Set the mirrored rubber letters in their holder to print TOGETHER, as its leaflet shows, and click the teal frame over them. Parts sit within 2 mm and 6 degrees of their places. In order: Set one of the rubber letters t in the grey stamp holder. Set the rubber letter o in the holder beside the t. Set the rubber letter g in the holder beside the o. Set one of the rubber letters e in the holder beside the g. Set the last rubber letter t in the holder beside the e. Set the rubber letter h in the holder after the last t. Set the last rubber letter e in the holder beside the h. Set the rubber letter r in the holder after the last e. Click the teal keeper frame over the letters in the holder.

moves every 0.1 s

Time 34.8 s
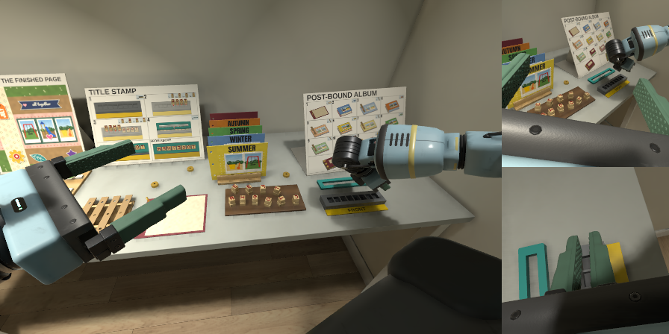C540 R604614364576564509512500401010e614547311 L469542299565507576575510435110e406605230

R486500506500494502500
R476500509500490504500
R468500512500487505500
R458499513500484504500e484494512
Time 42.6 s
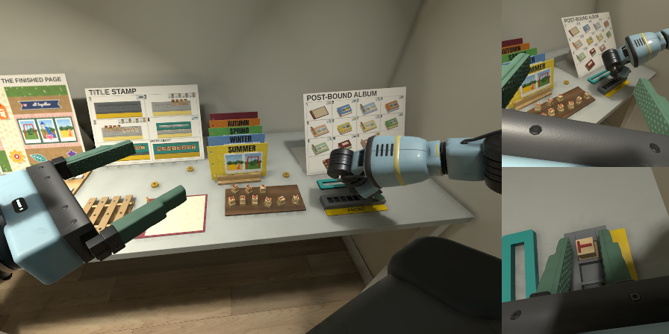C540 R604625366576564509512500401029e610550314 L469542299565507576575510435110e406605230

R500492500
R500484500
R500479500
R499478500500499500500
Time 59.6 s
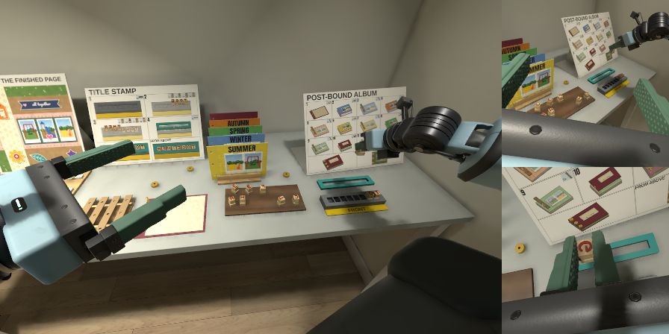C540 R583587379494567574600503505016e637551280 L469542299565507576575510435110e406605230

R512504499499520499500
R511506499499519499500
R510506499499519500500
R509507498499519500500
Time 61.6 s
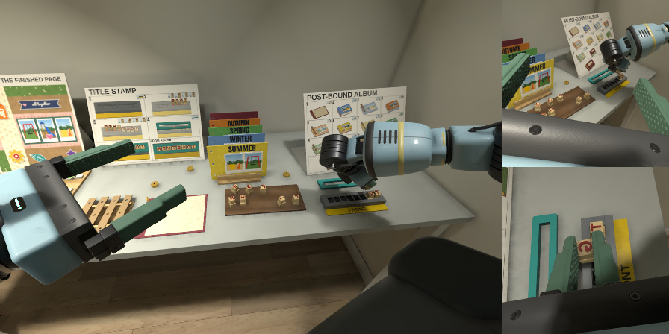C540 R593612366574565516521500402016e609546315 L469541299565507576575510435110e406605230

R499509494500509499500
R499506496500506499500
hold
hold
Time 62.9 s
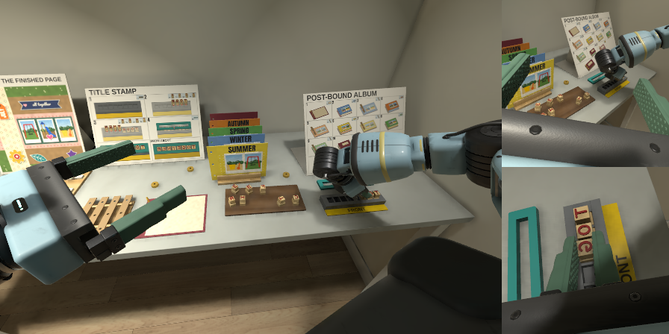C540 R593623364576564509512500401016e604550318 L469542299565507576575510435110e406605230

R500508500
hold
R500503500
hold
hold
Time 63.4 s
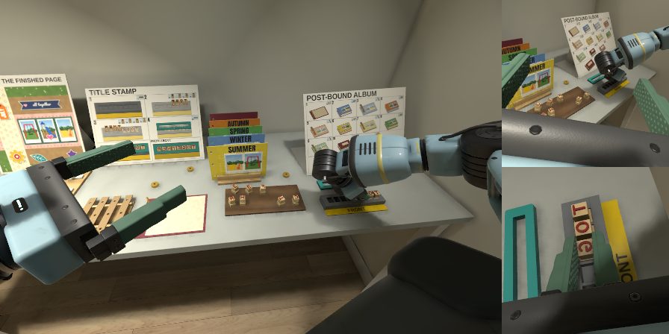C540 R593624365577563509512500401016e604550319 L469542299565507576575510435110e407605230

R500503500499500501513
hold
hold
hold
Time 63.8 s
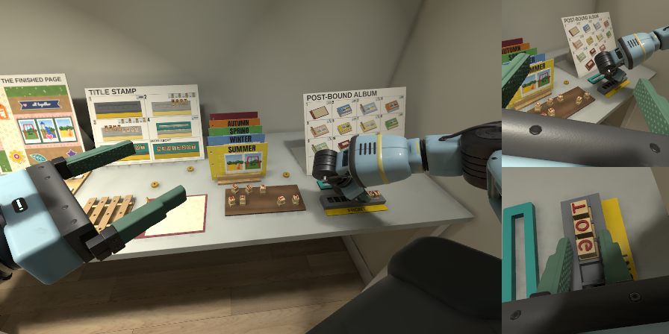C540 R593625364576564509512500401029e604550318 L469542299565507576575510435110e406605230

R500496500
R500488500
R500481500
R500478500
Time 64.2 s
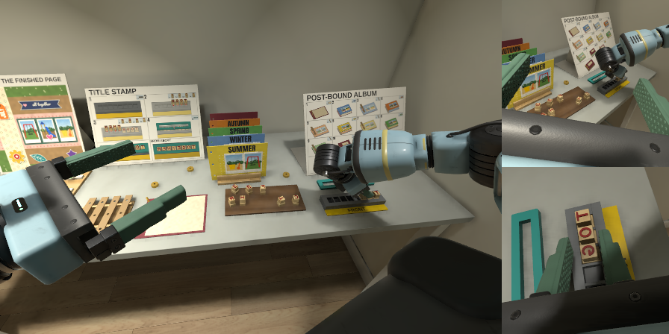C540 R593620364576564509512500401029e605549317 L469542299565507576575510435110e406605230

R496482502500499501500
R488488505501497503500
R478493509500494505500
R467496512500492507500
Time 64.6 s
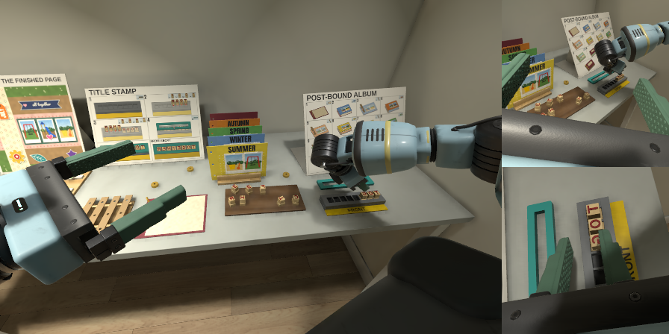C540 R586614367572568514518501402029e605547317 L469542299565507576575510435110e406605230

R457498514500490509500e483493510
R451498514499489509500
R447498513499489507500
R446499510499490505500
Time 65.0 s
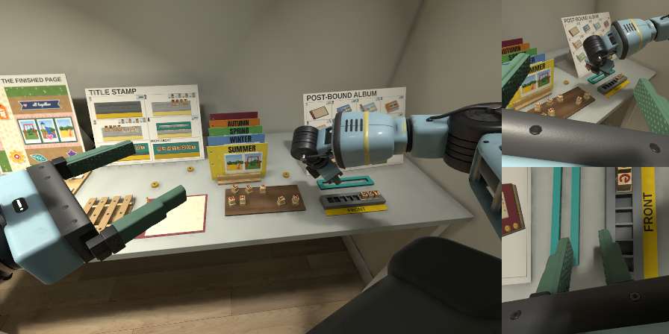C540 R565613373560576523533503406029e596545323 L469542299565507576575510435110e406605230

R445499507499490503500
R444499505500491502500
R444499503500491501500
R445500502500491500500e457499510
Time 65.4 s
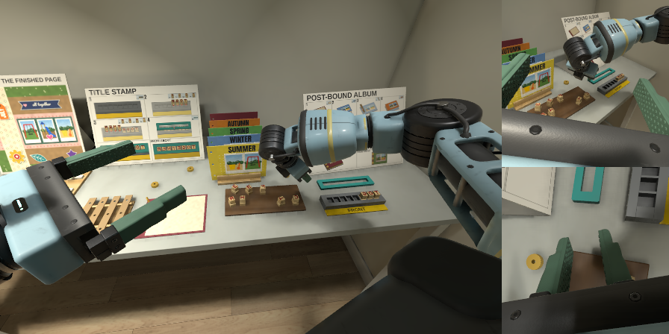C540 R543613374555578530544503410029e580546328 L469542299565507576575510435110e406605230

R445502501500491498500
R445504500501492497500
R446505499502493496500
R446506498503495494500
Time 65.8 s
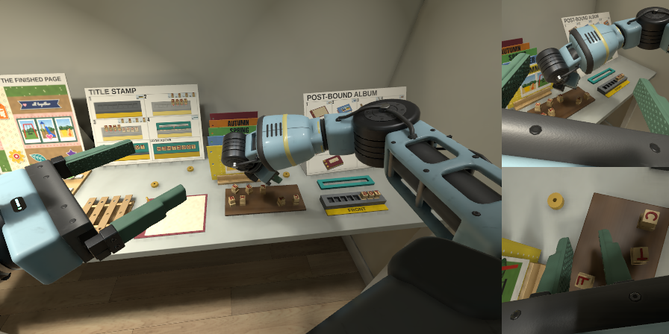C540 R517614374555574538555502417029e559547330 L469542299565507576575510435110e406605230

R450506497504497493500
R457506496504498493500
R467504497503499494500
R477503497502500495500
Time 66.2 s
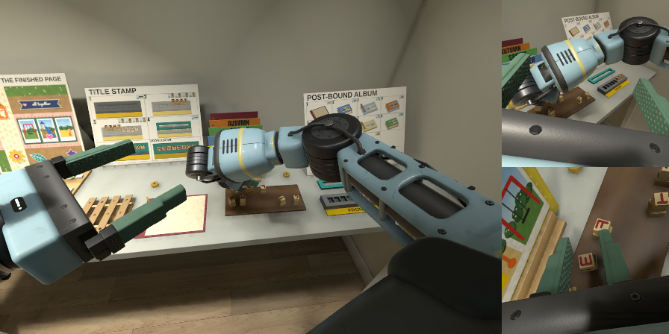C540 R501616373561567543557500418029e536552326 L469542299565507576575510435110e407605230

R487501498502500497500
R495501499
hold
R500500500
hold
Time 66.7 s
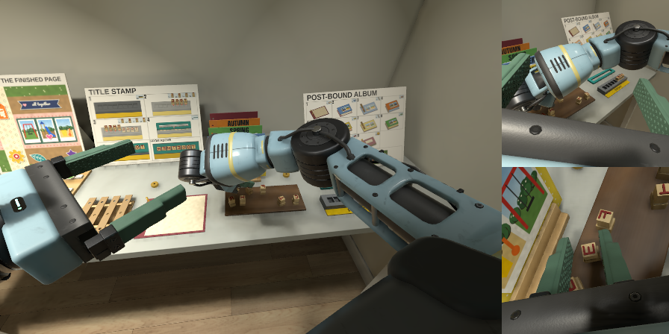C540 R497616372563564544557500418029e531554324 L469542299565507576575510435110e406605230

R501502502
R504507504
R506512504
R504514503
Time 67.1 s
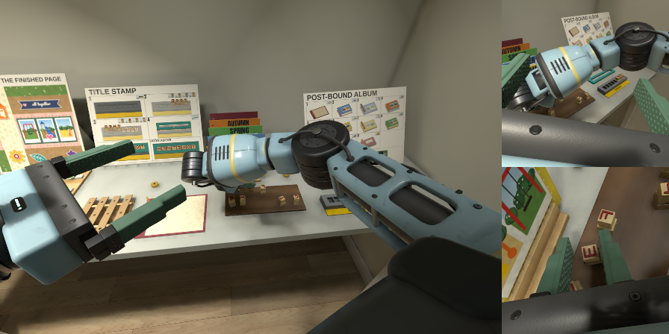C540 R499619373563564544557500418029e532555324 L469542299565507576575510435110e406605230

R502513501500499499500
R500510500
R500506500500500500500
hold
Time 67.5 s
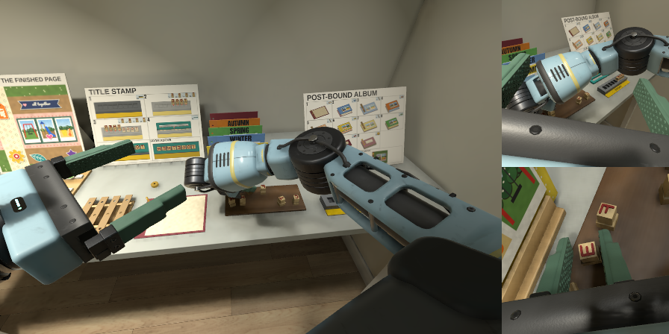C540 R499623374563564544558500418029e531558324 L469542299565507576575510435110e407605230

hold
R500500500500500500481
hold
hold
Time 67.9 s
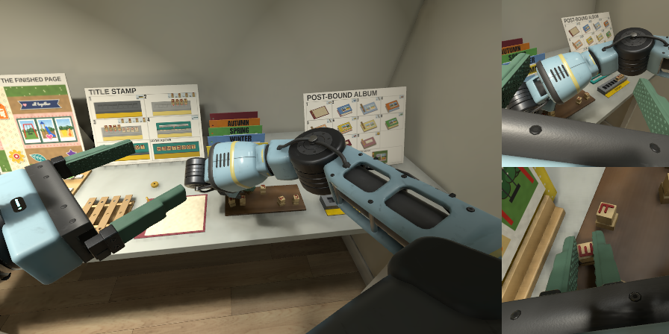C540 R499623374563564544558500418016e531558324 L469542299565507576575510435110e406605230

hold
R500499500
R500492500500500500493
R500484500
R500478500500499500500
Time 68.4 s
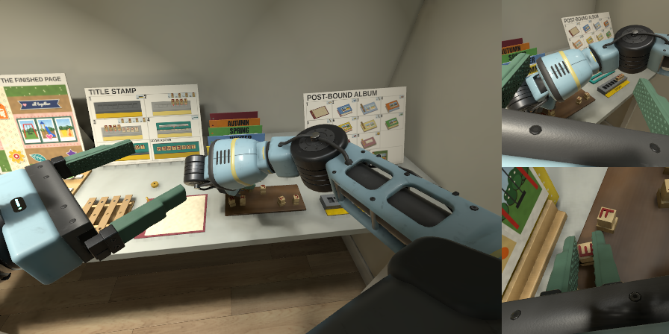C540 R499620374563564544558500418016e532556324 L469542299565507576575510435110e406605230

R501476501499498501500
R505478502498494501500e516480507
R508482503498489502500e525477508
R512484504497486502500e533478508
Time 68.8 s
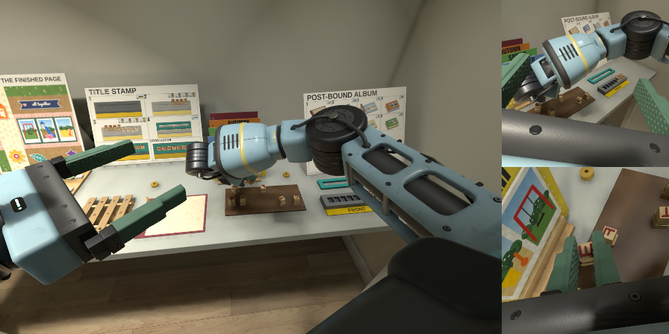C540 R501612374559566547563499422016e539548327 L469542299565507576575510435110e407605230

R514484505496483502500
R516484506496482502500
R518483506496482502500
R520483506496482502500
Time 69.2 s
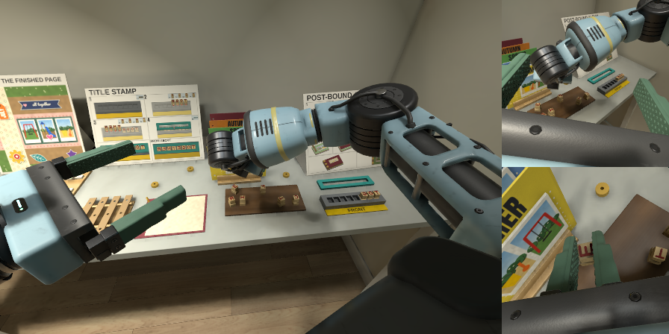C540 R508604377541571558583497444016e556540330 L469542299565507576575510435110e406605230

R521483507496482502500
R522483507497481502500
R524483507497481502500
R526484507497481501500
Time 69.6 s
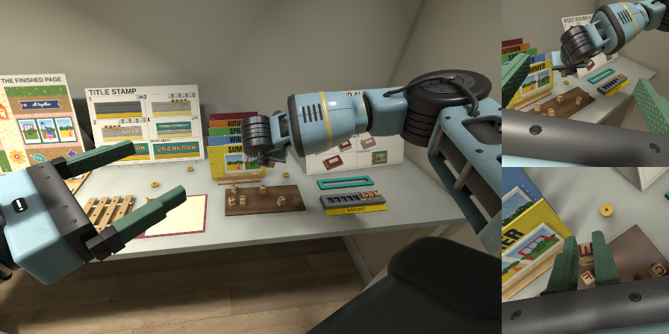C540 R517597380522575563595497469016e577534328 L469542299565507576575510435110e406605230

R526485508498482501500
R526486507498482501500
R526487507498481501500e546499479
R526488506498481501500e543500478
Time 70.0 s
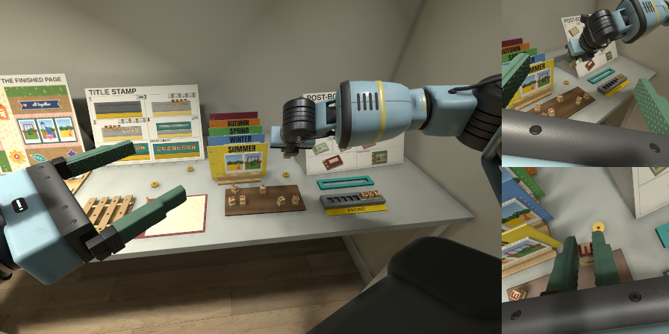C540 R529591383503577564600498497016e598533321 L469542299565507576575510435110e406605230

R526490505499481501500
R525492505499481501500
R524495504499481501500
R523496503500481501500
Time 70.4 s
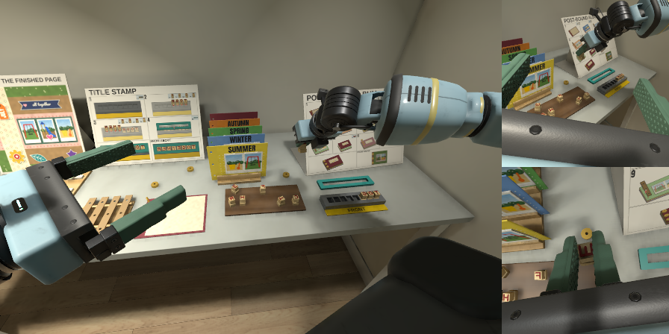C540 R539587385484578561597500525016e614536311 L469542299565507576575510435110e406605230

R523498501500481501500
R522500499500480501500
R521501498500480501500
R520504497501481501500
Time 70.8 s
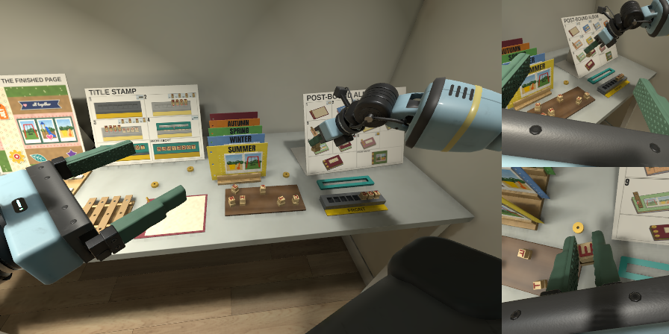C540 R549587385466577553586502552016e624541302 L469542299565507576575510435110e406605230

R519506495501481501500
R519508493501481501500
R518508492501481501500
R518510491501481501500
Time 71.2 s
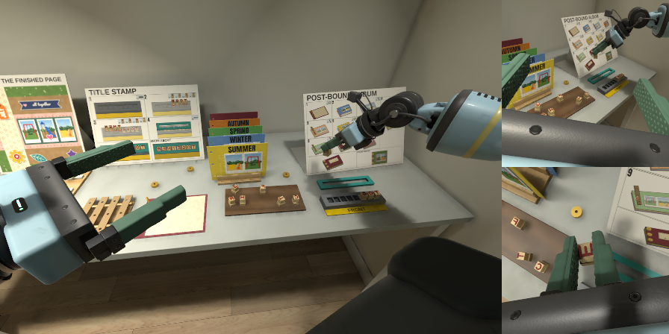C540 R557590382451576543568502573016e629545295 L469542299565507576575510435110e406605230

R518512490501481502500
R518514489502481503500
R518515487502481503500
R518517486502481503500
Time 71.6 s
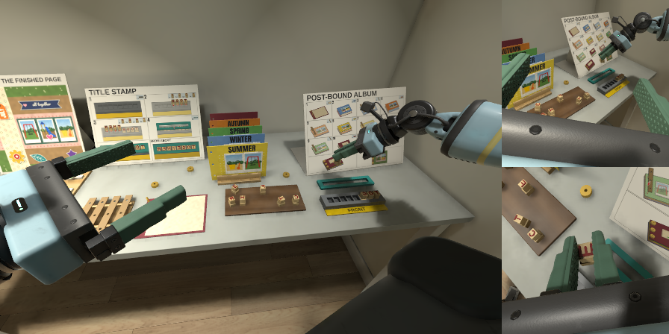C540 R565596378438573530546503589016e632547291 L469542299565507576575510435110e406605230

R518519486502481503500
R519520485501481503500
R519521484501481503500
R519522484502481504500
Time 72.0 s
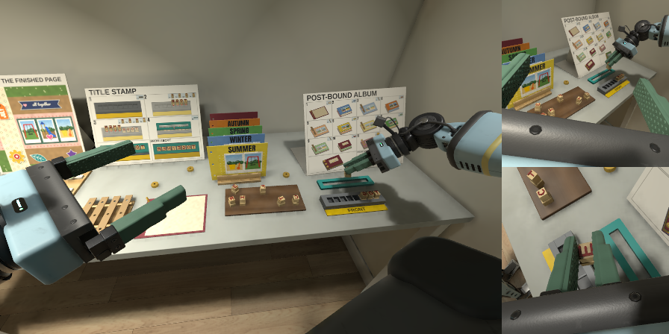C540 R574604371429569512519502598016e632548291 L469542299565507576575510435110e406605230

R519522484502481504500
R517520486501484503500
R514517488501487503500
R510513490501490502500
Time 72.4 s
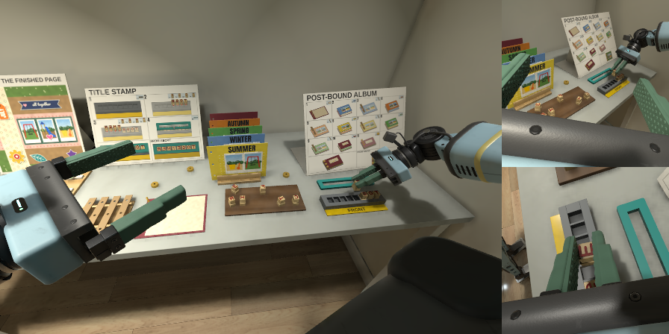C540 R581613365424565496495500600016e629549295 L469542299565507576575510435110e406605230

R507510493500492501500
R504506496
hold
R500500500500500500500
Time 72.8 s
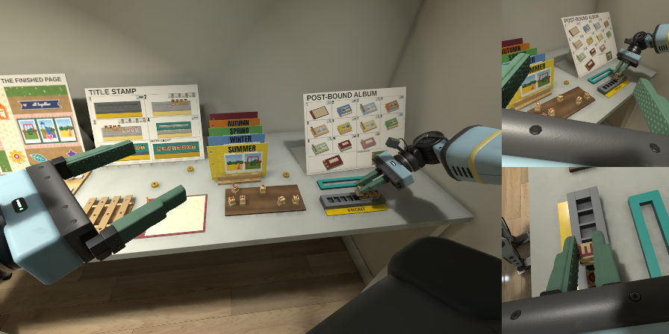C540 R583616363424565491488500599016e628549297 L469542299565507576575510435110e406605230

hold
R500501500
R500505500501500500500
R500509501
R500511501
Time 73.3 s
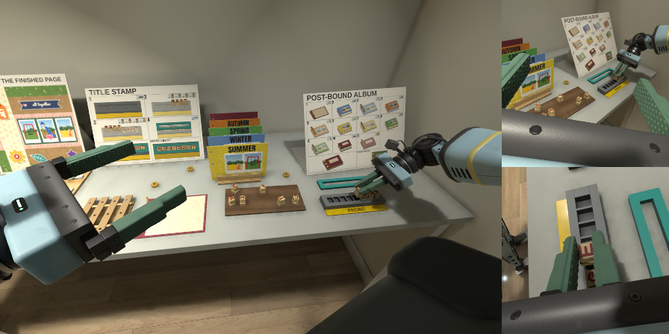C540 R583618363424564491488499599016e627550298 L469542299565507576575510435110e406605230

R500511501
R500510500
R500509500
R500509500
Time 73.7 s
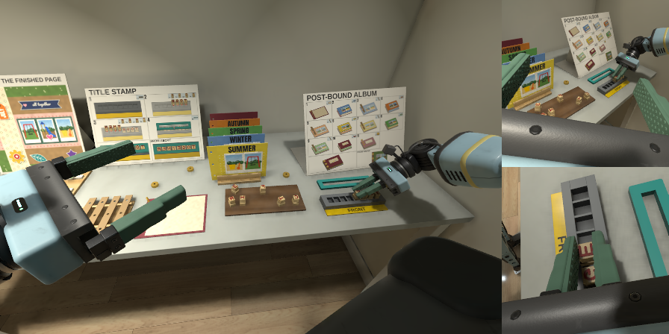C540 R583622363424565491488499599016e626551300 L469542299565507576575510435110e406605230

R500508500
R500505500
hold
hold
hold
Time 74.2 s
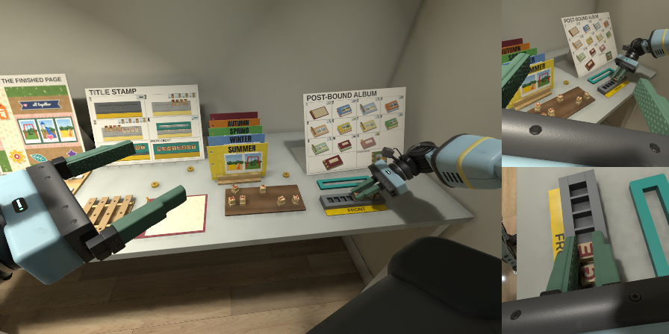C540 R583624364424564491488499599016e625551301 L469542299565507576575510435110e407605230

R500502500500500501513
hold
hold
hold
